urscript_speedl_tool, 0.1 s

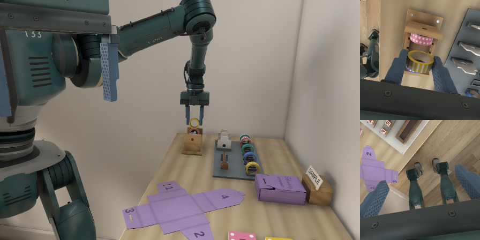R -137 56 292, 0 100 0, -72 0 -70, 110. L 62 276 963, 1 100 0, 99 -1 -16, 40. Base. Camera 1186, 0 27 96, 100 -2 0

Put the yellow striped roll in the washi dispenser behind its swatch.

speedl(in_tool([0.000, 0.000, 0.000, 0.00, 0.00, 0.00]), a=5) # right
rq_move(0) # right
speedl(in_tool([0.000, -0.005, 0.031, 0.00, 0.00, 0.00]), a=5) # left
rq_move(168) # left
set_base([0.000, 0.000, 0.00])
